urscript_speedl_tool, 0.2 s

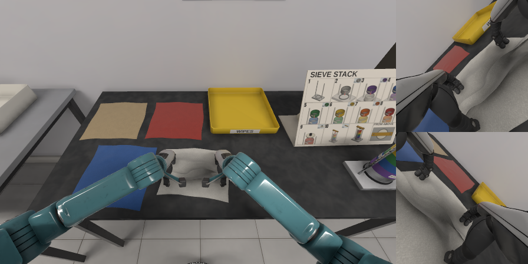R 82 557 306, 0 100 1, -7 -1 100, 72, tips 15 -1 123, 21 86 126, 4 86 125. L -102 557 306, 0 100 0, -7 0 -100, 73, tips 15 1 123, 21 -88 125, 5 -86 125. Base. Head 0 48. Camera 1352, 0 74 67, 100 0 0

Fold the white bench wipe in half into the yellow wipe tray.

speedl(in_tool([0.000, 0.000, 0.000, 0.00, 0.00, 0.00]), a=5) # right
rq_move(84) # right
set_thumb([-0.001, 0.013, 0.002]) # right
set_index([0.000, 0.000, 0.000]) # right
set_middle([0.000, 0.000, 0.000]) # right
speedl(in_tool([0.000, 0.000, 0.000, 0.00, 0.00, 0.00]), a=5) # left
rq_move(80) # left
set_thumb([0.000, -0.012, 0.005]) # left
set_index([-0.004, 0.015, 0.001]) # left
set_middle([0.000, 0.000, 0.000]) # left
set_base([0.000, 0.000, 0.00])
set_head([0.00, 0.00])
